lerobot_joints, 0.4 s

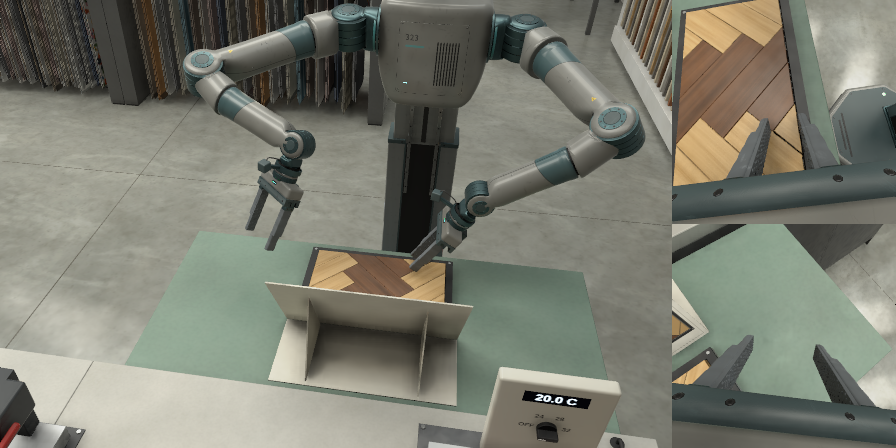R joints 80 57 -102 120 -132 87 115, 581 -387 980, 34 -34 -88, -70 -71 0, 90. L joints 84 30 -125 110 -109 25 -3, 495 15 884, 0 -53 -85, -100 0 0, 42. Torso joints 838. Base. Camera 1749 7 1953, -78 -13 -61, -17 99 0
{"right_j1.pos": 80.1, "right_j2.pos": 56.8, "right_j3.pos": -101.7, "right_j4.pos": 120.0, "right_j5.pos": -132.0, "right_j6.pos": 86.8, "right_j7.pos": 114.5, "right_grip.pos": 70, "left_j1.pos": 84.4, "left_j2.pos": 29.8, "left_j3.pos": -124.9, "left_j4.pos": 110.4, "left_j5.pos": -108.7, "left_j6.pos": 25.1, "left_j7.pos": -2.9, "left_grip.pos": 33, "t1.pos": 837.5, "forward.pos": 0.0, "left.pos": 0.0, "turn_left.pos": 0.0}

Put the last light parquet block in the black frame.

{"right_j1.pos": 80.2, "right_j2.pos": 56.9, "right_j3.pos": -101.6, "right_j4.pos": 120.1, "right_j5.pos": -131.9, "right_j6.pos": 86.9, "right_j7.pos": 114.5, "right_grip.pos": 70, "left_j1.pos": 89.7, "left_j2.pos": 31.5, "left_j3.pos": -125.0, "left_j4.pos": 114.3, "left_j5.pos": -104.8, "left_j6.pos": 26.7, "left_j7.pos": -3.6, "left_grip.pos": 33, "t1.pos": 836.4, "forward.pos": -0.1, "left.pos": -0.2, "turn_left.pos": 0.0}
